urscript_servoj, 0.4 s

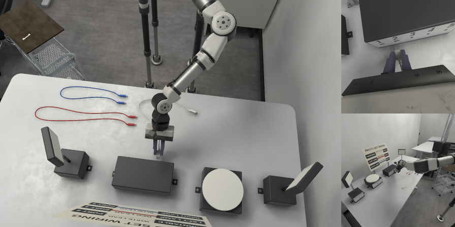R joints -46 82 113 85 -48 -44 -63, 907 41 52, 59 1 -81, 1 -100 -1, 16. Torso joints 687. Base. Camera 1246 122 1089, -45 -5 -89, -13 99 1
servoj([-0.8037, 1.4230, 1.9729, 1.4820, -0.8363, -0.7747, -1.1058])
rq_move(218)
set_torso([0.687])
set_base([0.000, 0.000, 0.0000])

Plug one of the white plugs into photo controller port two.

servoj([-0.7789, 1.4154, 1.9649, 1.4394, -0.8524, -0.7669, -1.0851])
rq_move(237)
set_base([0.000, 0.000, 0.0001])
